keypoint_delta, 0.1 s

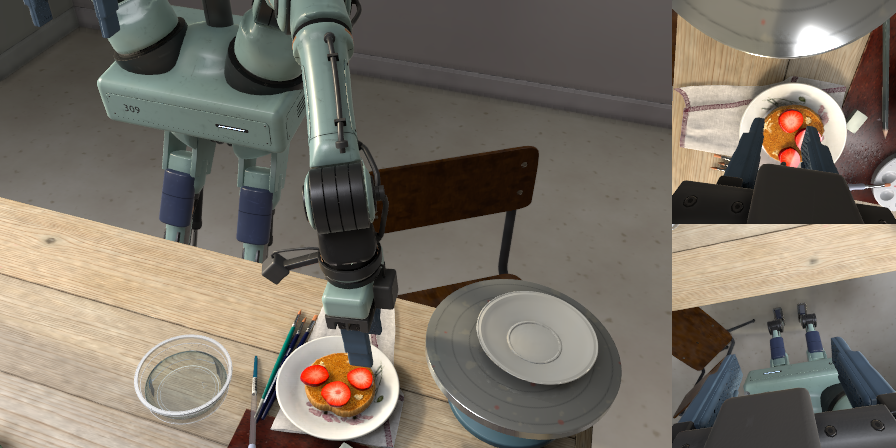R -342 386 838, 0 100 0, -95 0 31, 94. L 38 653 520, 15 99 -3, -25 1 -97, 40. Camera 746, 0 66 75, 100 0 0

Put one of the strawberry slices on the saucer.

R500500500 L502518492506500499498500501
